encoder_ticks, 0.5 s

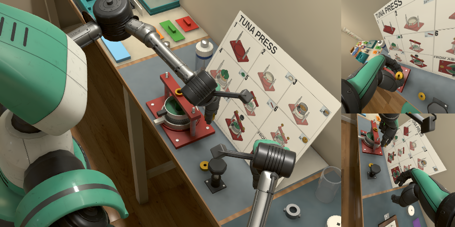R joints 60 66 -32 117 91 -80 -7, 465 -218 170, 0 -1 -100, 64 76 -1, 34, tips 15 22 124, 23 71 126, 6 71 125, -10 40 66, -21 39 60. L joints 109 14 -92 99 72 -114 129, 476 8 147, 1 -1 -100, -63 -77 0, 19, tips 15 -29 124, 25 -62 125, 5 -64 125, -10 -42 56, -22 -41 51. Torso joints 228. Base. Camera 19 -672 1041, 30 60 -74, 89 -46 -1
2732,2802,1683,3375,3082,1140,1966,34,15,22,124,23,71,126,6,71,125,-10,40,66,-21,39,60,3291,2206,1005,3172,2871,747,3521,19,15,-29,124,25,-62,125,5,-64,125,-10,-42,56,-22,-41,51,228,0,0,2048

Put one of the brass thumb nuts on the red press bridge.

2733,2802,1684,3375,3084,1139,1966,34,15,22,124,23,71,126,6,71,125,-10,41,65,-21,39,59,3439,2214,843,3110,3164,754,3819,4,18,-52,116,22,-49,121,5,-52,120,-10,-43,55,-21,-41,51,227,0,0,2048
